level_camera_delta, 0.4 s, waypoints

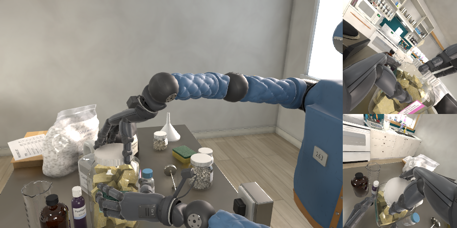R -144 343 694, -19 96 -19, -77 -2 64, 93, tips 16 -1 125, 29 108 123, 6 110 123, -18 103 121. L -120 417 647, -48 12 87, 88 4 48, 93, tips 17 6 123, 29 -101 125, 6 -106 125, -17 -98 121. Camera 559, 0 32 95, 100 -1 0

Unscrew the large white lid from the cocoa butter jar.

R508503495499470500485t502530501i498475506m500486503r500497501 L498501502500500500486t499496501i500501500m500500500r500500500
